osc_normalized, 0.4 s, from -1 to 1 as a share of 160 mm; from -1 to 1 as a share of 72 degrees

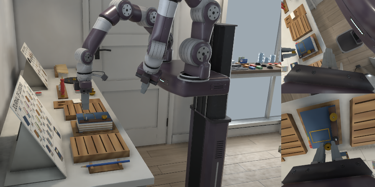R 480 -7 982, 0 -1 -100, 1 100 -1, 22. L 242 98 1072, 3 -52 -85, -77 54 -36, 0. Base. Camera 645 1284 1426, -30 -91 -28, -95 30 3

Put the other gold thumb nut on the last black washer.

[0.050, 0.169, -0.054, 0.000, 0.000, 0.000, 0.84, 0.000, 0.002, 0.000, 0.000, 0.000, 0.000, 0.99, 0.000, 0.000, 0.000]
